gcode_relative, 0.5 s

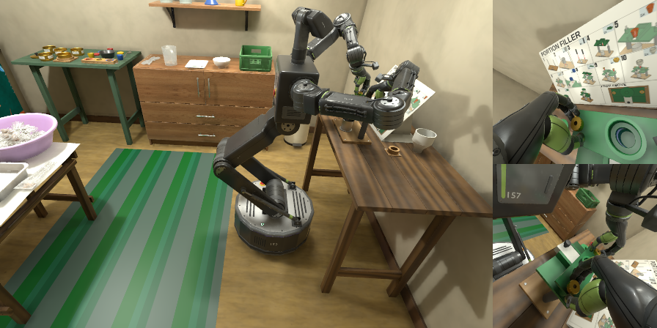R 374 -84 983, 0 0 -100, -30 95 0, 25, tips 15 28 124, 23 70 125, 6 66 125, -10 41 60, -21 40 55. L 369 89 983, 1 0 -100, -77 -64 0, 31, tips 14 -24 124, 23 -71 125, 6 -68 125, -10 -43 56, -22 -42 51. Base. Camera -157 -1244 1476, -2 80 -60, 100 5 3

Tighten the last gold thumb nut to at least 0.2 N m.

T1 G91 G1 X0.5 Y1.0 Z0.3 A0.1 B0.0 C39.9 S12.8
T1 M100 (thumb) 0.2 1.1 0.1
T1 M100 (index) 0.2 -7.0 0.2
T1 M100 (middle) -0.3 0.9 0.3
T1 M100 (ring) 0.0 -0.4 2.5
T1 M100 (little) 0.0 -0.5 1.9
T2 G91 G1 X0.0 Y-1.7 Z-0.1 A-0.2 B0.0 C40.0 S19.8
T2 M100 (thumb) 0.5 -5.9 -0.4
T2 M100 (index) 0.2 7.7 -0.6
T2 M100 (middle) 0.1 7.4 -0.3
T2 M100 (ring) -0.2 2.5 9.9
T2 M100 (little) 0.4 1.5 8.6
